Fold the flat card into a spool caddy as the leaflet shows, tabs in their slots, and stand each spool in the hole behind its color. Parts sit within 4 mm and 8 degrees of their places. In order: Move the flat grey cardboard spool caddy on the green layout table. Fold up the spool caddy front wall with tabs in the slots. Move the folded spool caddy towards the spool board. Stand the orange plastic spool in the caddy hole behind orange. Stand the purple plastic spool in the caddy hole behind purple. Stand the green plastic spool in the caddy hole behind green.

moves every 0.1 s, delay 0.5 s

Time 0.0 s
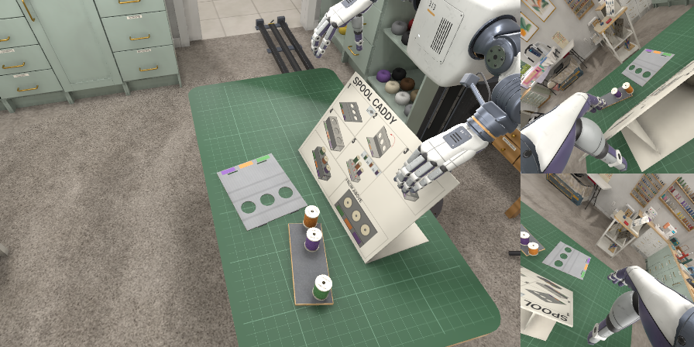C550 R551620456500600500403500475096t515488623i521606624m504606625r487607622l472604602e554584543 L588642367500600500597500525096t515512623i521394624m504394625r487393622l472396602e677644367

hold
R500498500 L500498500
R500491500e500491500 L500491500e500491500
R500482500e500482500 L500482500e500482500
R500474500e500474500 L500474500e500474500
R501470501e501472500 L501470500e500471499
R500470500e501473500 L500470500e499471498
R500474500e501475500 L500474500e499474499
R500478500e500478500 L500478500e500478500
R500479500e499478500 L500479500e500479501
R500483500e498480500 L500483500e501482502
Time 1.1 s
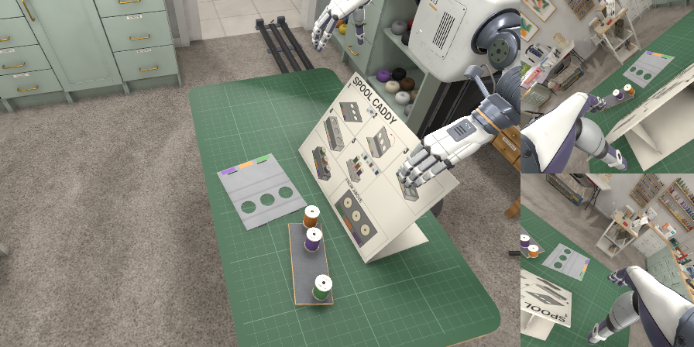C550 R550614456500600500403500475096t515488623i521606624m504606625r487607622l472604602e554578543 L588636367500600500597500525096t515512623i521394624m504394625r487393622l472396602e676639367

R500491500e498488501
L500498500
hold
hold
hold
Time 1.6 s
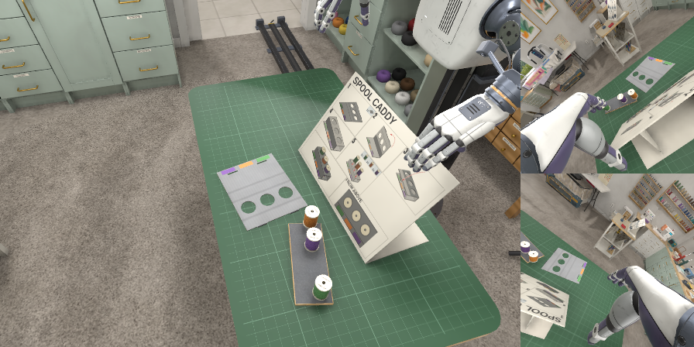C550 R551602456500600500403500475096t515488623i521606624m504606625r487607622l472604602e554566543 L588624367500600500597500525096t515512623i521394624m504394625r487393622l472396602e676626367

hold
Lm500501500
Li498500500m500515500r500508501l500501501
Li496500500m500547485r500538496l502520507
Li495500500m501554465r502562471l505552498
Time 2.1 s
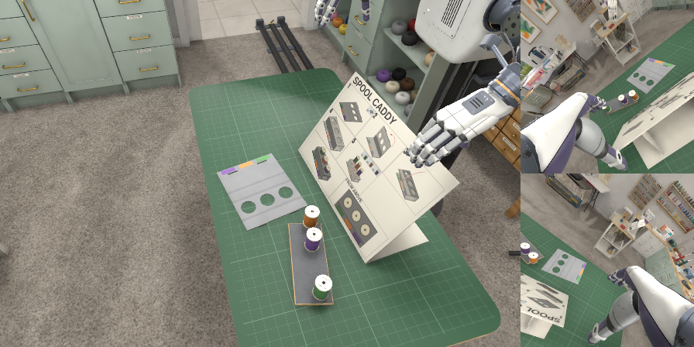C550 R550600456500600500403500475096t515488623i521606624m504606625r487607622l472604602e554563543 L588622367500600500597500525096t515512623i521394624m504394625r487393622l472396602e677624367

Lm502539454r503551451l507561471
Li498500500m502516466r503524453l505538452
Ll502511465
Lr500500491l500499484
Lr500500498
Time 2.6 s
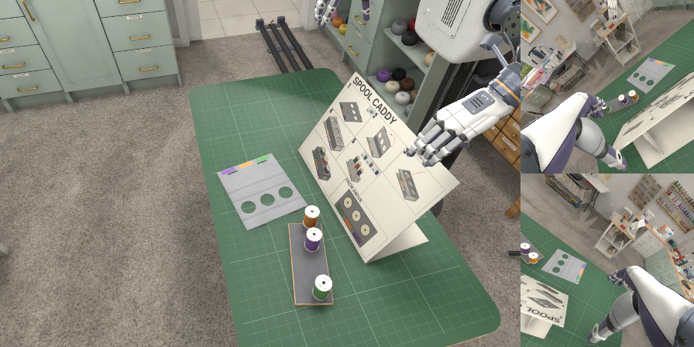C550 R551599456500600500403500475096t515488623i521606624m504606625r487607622l472604602e554563542 L588622367500600500597500525085t515512623i518395624m504430617r487422620l473410608e677624367

Rt505503501i500503499 Lr500500499
Rt534524502i501513494m500508499r500503499 Ll500500499
Rt556554489i503522488m500522494r499512496l498504497
Rt551579468i505531477m500535486r497524488l494507495
Rt513586454i504523481m500534481r496527484l491513489
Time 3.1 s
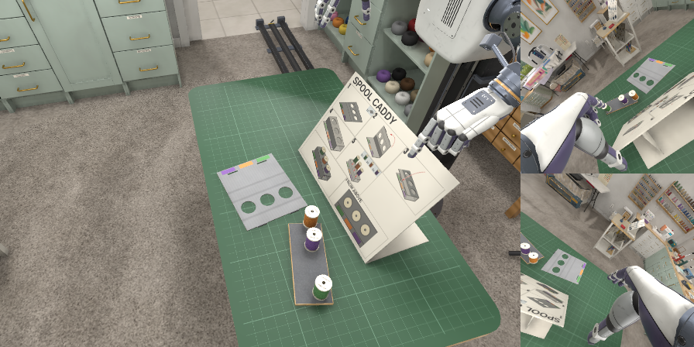C550 R551599456500600500403500475096t515488623i521606624m504606625r487607622l472604602e554563542 L588622367500600500597500525072t515512623i515395624m506457575r490460567l479461561e677624367

Rt484563463m501519487l491515486
Ri501506493m501509491r498510492l494511490
Rt487510495m500505495r499508492l497506493
Rt493504498i501504495l498503496
Rt497502500l499502497 Lt500489502i500511502
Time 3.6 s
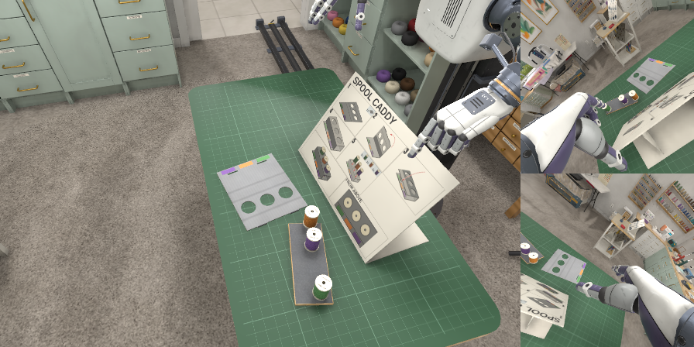C550 R551599456500600500403500475065t579555603i525633608m504637616r485626613l468607600e554563542 L588622367500600500597500525072t515512623i515394624m506457575r490460566l478461560e677624367

Rt498501500l499502497
Ri500504496 Lt500488500i500513499
Rt501500500 Lt500491496i500511492
Rt500500499i500503496 Lt500491492i500512486
Rt501500500i500503496 Lt501488484i501511485
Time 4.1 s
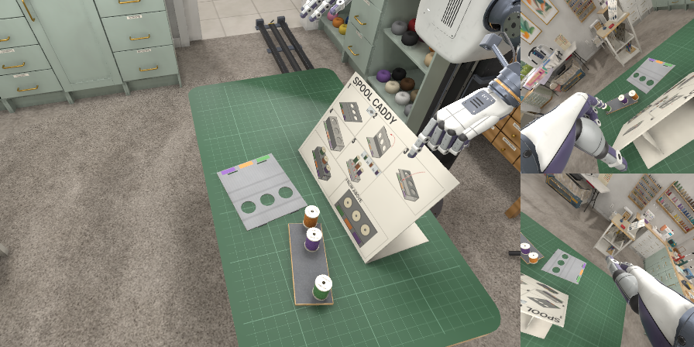C550 R551599456500600500403500475028t556603575i526639602m504653602r483644598l461621588e554563542 L588622367500600500597500525071t515512623i515395624m506457575r490460566l478461560e677624367

Rt497501500i501504495 Lt500490486i501510490
Rt494502500i501504495 Lt500489490i501510496
Rt495502500i500502497 Lt500494497i500500498
Rt498501500i500502497 Lt501492498i501506498m500500498r500499498l501500498
Rt499500500i500502497 Lt501497499i501503500m500500499r500499500l501500500
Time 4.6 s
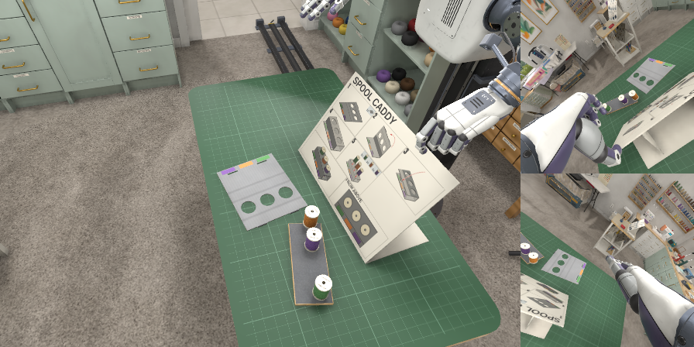C550 R551599456500600500403500475029t557603574i526641600m504653602r483645598l460622585e554563542 L588622367500600500597500525039t516492619i516419614m506457575r490460566l478461560e677624367

Rt501500500i500502498 Lt500498500i500503501
Rt503499500 Lm500500501r500500501
Ri500502497 Lt500498499i500503499l500500499
Ri500502498 Lt501492498i502509497m500500497r500500497l500500497
Rt501499500i500500499 Lt501499500i500499500m500499500r499500500l499500500
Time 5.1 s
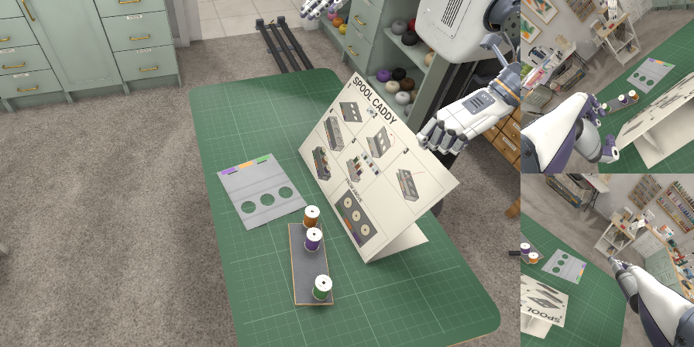C550 R551599456500600500403500475028t552605575i526643598m504653602r483645598l460622585e554563542 L588622367500600500597500525019t516477606i517430606m506457574r490460565l479461559e677624367

Ri500499501 Lm500500501r500500501l500500501
Rt501500500
hold
Rt499501500
Le506492499
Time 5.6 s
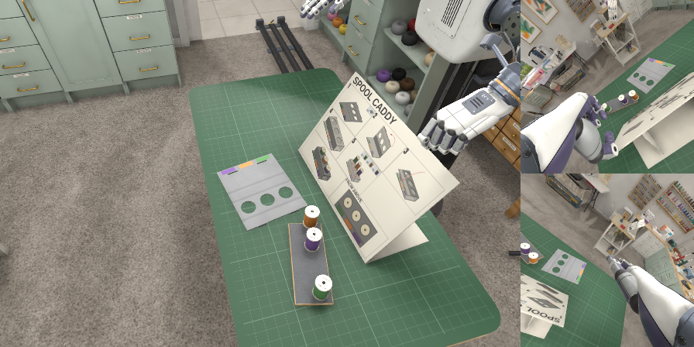C550 R551599456500600500403500475030t555604574i527645595m504653602r483645598l460622585e554563542 L588622367500600500597500525011t517472605i518436606m506457572r490460565l479461558e677624367

Rt499500500 Le512485498
Rt501500500 Le515479497
Rt501500500 Le514481498
Le513480498
Rt499500500 Le511483499
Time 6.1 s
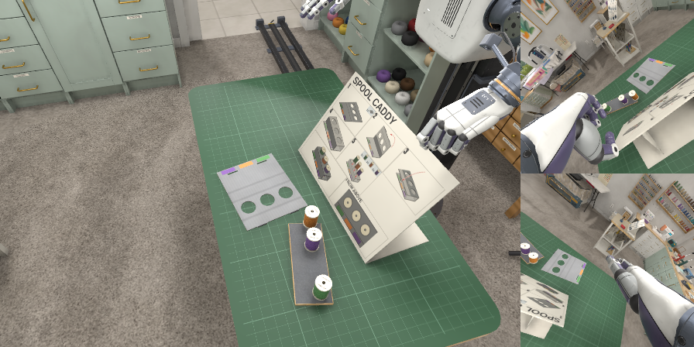C550 R551599456500600500403500475030t556604574i526644596m504653602r483645598l460622585e554563542 L588622367500600500597500525016t517475606i517431607m506457574r490460566l479461560e677624367

Rt498501500 Le509485499
Rt497501500 Le508487500
Rt495502500 Le507487500
Rt499500500 Le506487500
Rt502499500 Le505489500
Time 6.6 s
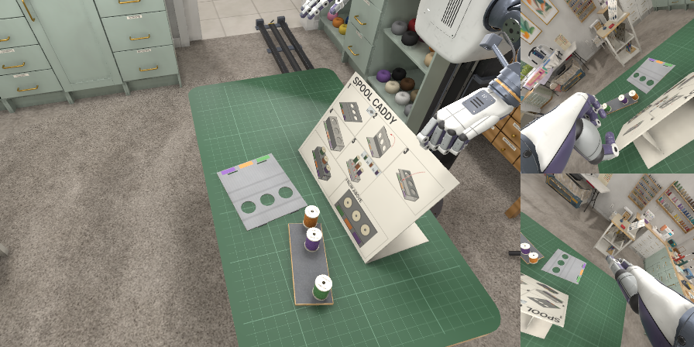C550 R551599456500600500403500475030t557604574i526644596m504653602r483645598l460622585e554563543 L588622367500600500597500525016t517475606i517431607m506457574r490460566l479461560e682615366

Le505490500
Le506489501
hold
Le503491500
hold
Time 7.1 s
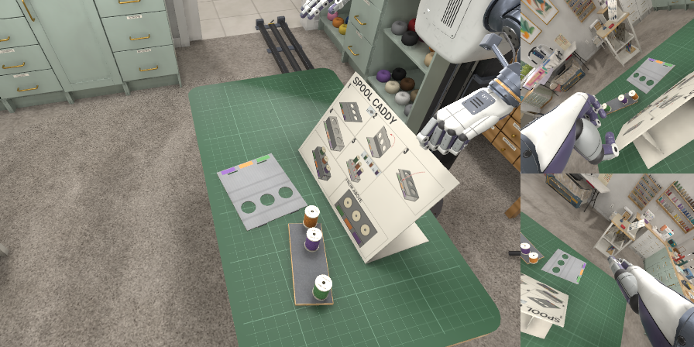C550 R551600456500600500403500475029t553605574i526644596m504653602r483645598l460622585e554563543 L588622367500600500597500525016t517475606i517431607m506457574r490460566l479461560e686609366

hold
hold
hold
hold
B500502495
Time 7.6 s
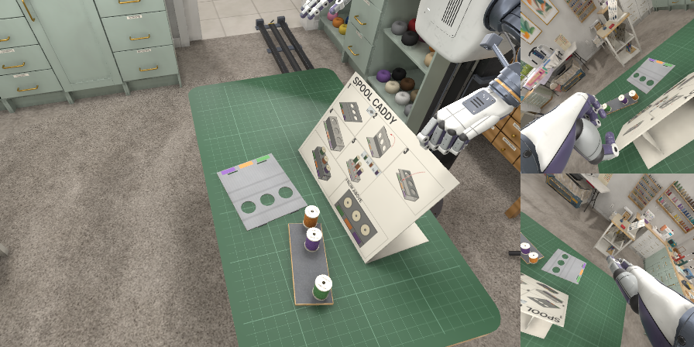C550 R551600456500600500403500475030t556604574i526644596m504653602r483645598l460622585e554563543 L588622367500600500597500525016t517475606i517431607m506457574r490460566l479461560e688604366

B500505484
B500509470
B500513457
B499517445
B498520435
B497522428
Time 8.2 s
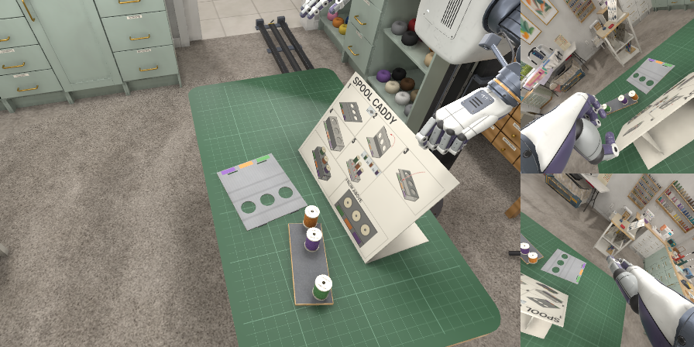C550 R550599457500600500403500476030t556604574i526644596m504653602r483645598l460622585e554563543 L587622368500600500597500524016t517475606i517431607m506457574r490460566l479461560e688604366

B496524423
B495525420
B494524421
B492523423
B491520429
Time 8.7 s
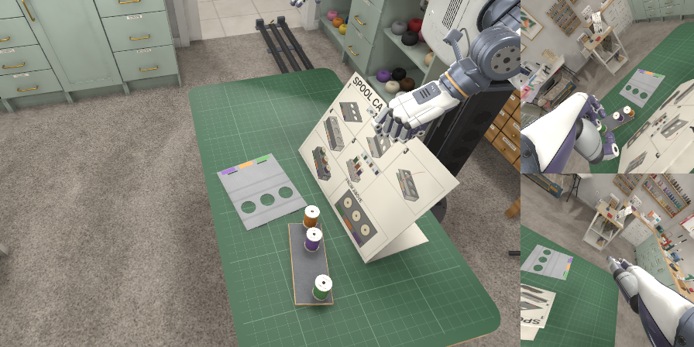C550 R546599470500600500400500494030t556604574i526644596m504653602r483645598l460622585e563564553 L566622376500600500600500506016t517475606i517431607m506457574r490460566l479461560e667604357

B492518436
B493514445
B493511458
B495507471
B497504485
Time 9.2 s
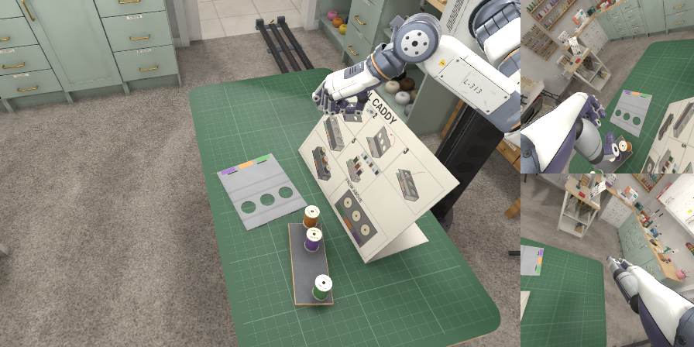C550 R546600491500600500402500522030t556604574i526644596m504653602r483645598l460622585e586564566 L539622395500600500598500479016t517475606i517431607m506457574r490460566l479461560e631603349

hold
hold
hold
hold
hold
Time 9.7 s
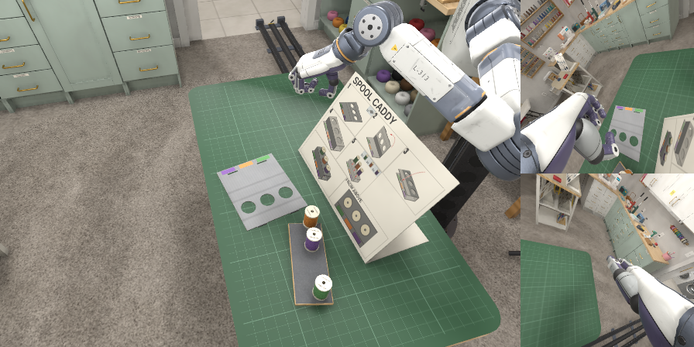C550 R550599504500600500407500537030t556604574i526644596m504653602r483645598l460622585e603564572 L528622410500600500593500463016t517475606i517431607m506457574r490460566l479461560e609603350

hold
hold
R500503498498501499500
R500507496494501499500e500504503
R501513492489502498500e500507506
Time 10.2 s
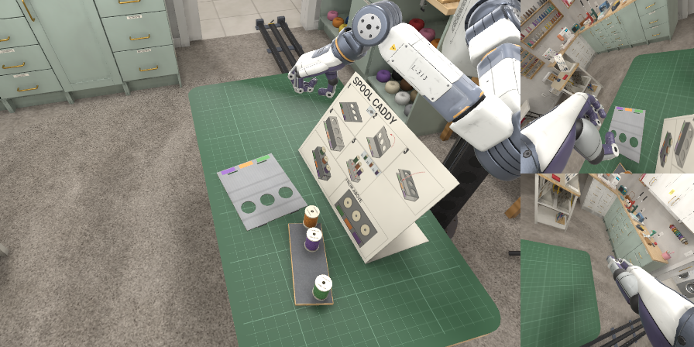C550 R550599504500600500407500537030t556604574i526644596m504653602r483645598l460622585e604564572 L528622410500600500593500463016t517475606i517431607m506457574r490460566l479461560e609604350

R502517489485504496500e501509509
R503521485480506494500e500512510
R504524482476508492500e501514513
R507525479472511490500e501518515
R510526477468514487500e502522517
R512525475464517484500e503525519
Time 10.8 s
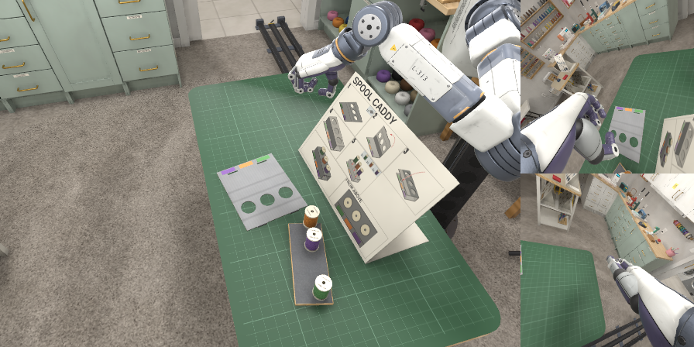C550 R551602503501600493408504538030t556604574i526644596m504653602r483645598l460622585e604565573 L528622410500600500593500463016t517475606i517431607m506457574r490460566l479461560e609604350

R512522474461520481500e505526520
R513518474459524476500e506528520
R513515476457528471500e508530521
R512510479456531466500e509532520
R508507484455533461500e511533520
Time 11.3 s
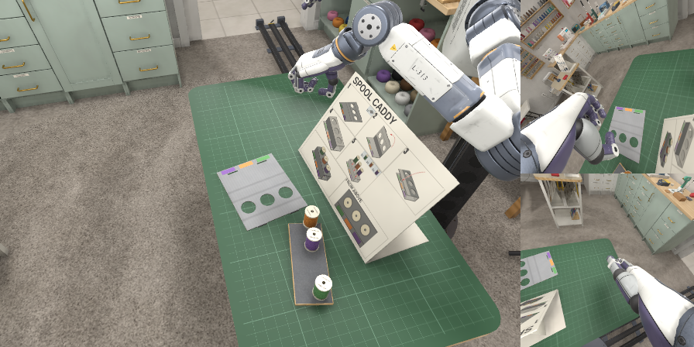C550 R554613492511588454417533544030t556604574i526644596m504653602r483645598l460622585e604572579 L528622410500600500593500463016t517475606i517431607m506457574r490460566l479461560e609604350

R504504490454535456500e514534521
R498504498454537451500e516535521
R493506507455538447500e519535521
R489510516455538444500e522535521
R486516524455538442500e523533519
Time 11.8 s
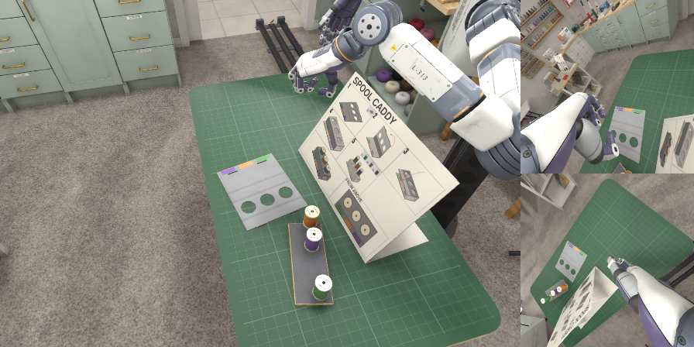C550 R560619478506534406459586529030t556604574i526644597m504653602r483645598l460622585e607585588 L528622410500600500593500463016t517475606i517431607m506457574r490460566l479461560e609603350

R485524531455538441500e525533518
R485533538455538441500e526533515
R488540543456538443500e528532515
R493547546456538446500e528529513
R499554548458538448500e528525512
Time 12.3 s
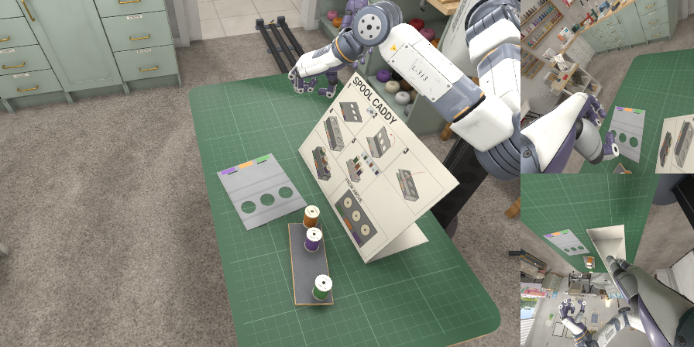C550 R556619478449480416534585460030t556604574i526644597m504653602r483645598l460622585e615601598 L528622410500600500593500463016t517475606i517431607m506457574r490460566l479461560e609604350

R506557548460538452500e528523510
R513559547463538456500e527520509
R519559545466537460500e526517508
R525558544470536464500e525514507
R528554540474535468500e523512506
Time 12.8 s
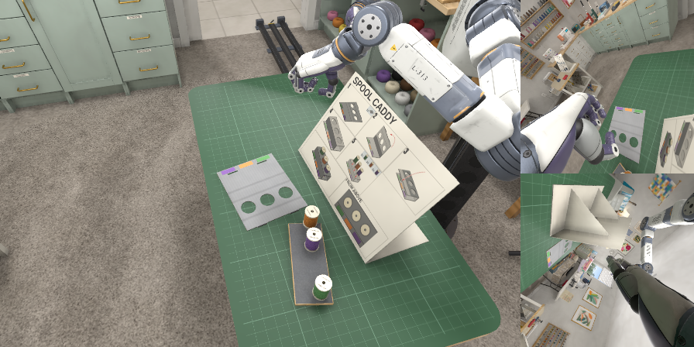C550 R548636498405515472527491404030t556604574i527644597m504653602r483645598l460622585e627615605 L528622410500600500593500463016t517475606i517431607m506457574r490460566l479461560e609604350

R531549536478533473500e520510505
R532543531482530477500e518508504
R531537527485527480500e516507503
R528529522488523484500e513505502
R524523518492519487500e510504502
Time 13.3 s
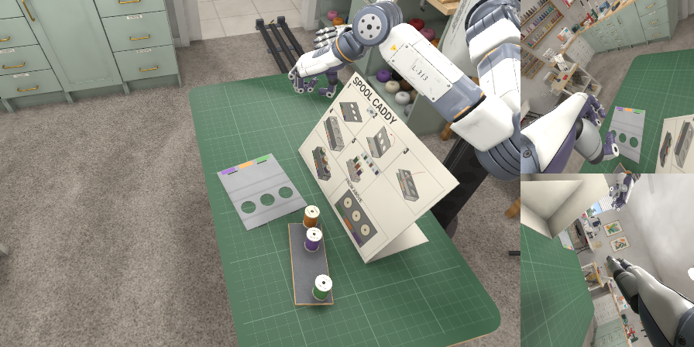C550 R555666522430571499447447434030t556604574i527644597m504653602r483645598l460622585e640625610 L528622410500600500593500463016t517475606i517431607m506457574r490460566l479461560e609604350

R519517513495514491500e506502501
R513511508497509494500
R506506504498505497500
R502502501
hold
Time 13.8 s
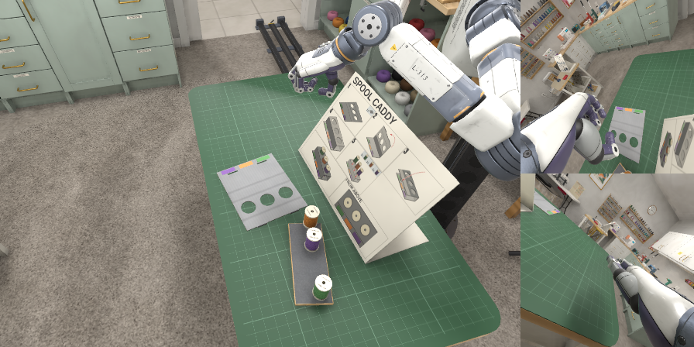C550 R571687536462592501409462485030t556604574i527644597m504653602r483645598l460622585e649629612 L528622410500600500593500463016t517475606i517431607m506457574r490460566l479461560e609604350

hold
R500500500
L499500500
L497500501500500501500
L494500502500500503500
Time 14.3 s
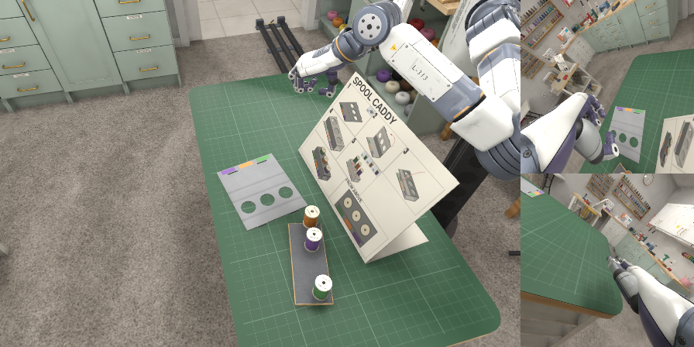C550 R577692540471596500404471501030t556604574i527644597m504653602r483645598l460622585e651629612 L528622410500600500593500463016t517475606i517431607m506457574r490460566l479461560e609604350

L492500503500500504500
L489500504500501505500
L487499504500501506500e494502503
L485499505501501507500e495504502
L483499506501501508500e495503502
L481499506500502509500e496501501
L479497507500502511500e495501502
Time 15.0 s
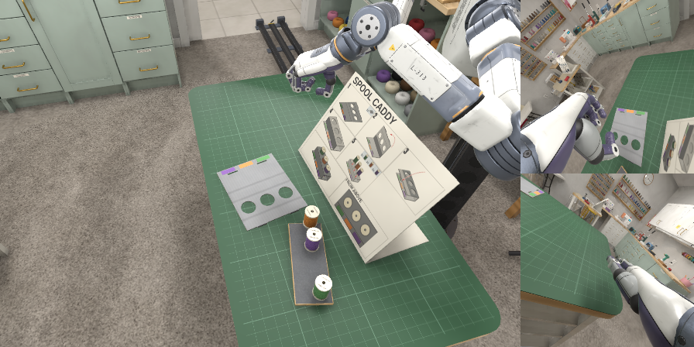C550 R577692540471596500404471501030t556604574i527644597m504653602r483645598l460622585e651629612 L526622411497600500593503463016t517475606i517431607m506457574r490460566l479461560e608603350

L478496508500502512500e493500503
L477496509499503512500e491501504
L476495509499503513500e492500503
L476493510498504515500e493500503
L476492511498505516500e493499503
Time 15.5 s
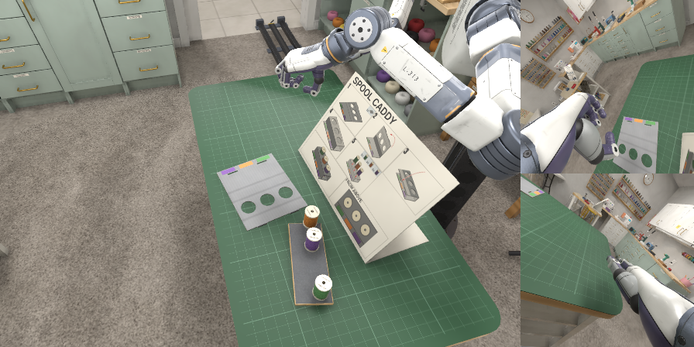C550 R577692540471596500404471501030t556604574i527644597m504653602r483645598l460622585e651629612 L519621414486599501591513461016t517475606i517431607m506457574r490460566l479461560e606604351

L477491512497506517500e493498503
L477490512497506517500e493496503
L479489513496507517500e494497503
L480489513496508518500e494497503
L483488514495509518500e495495502
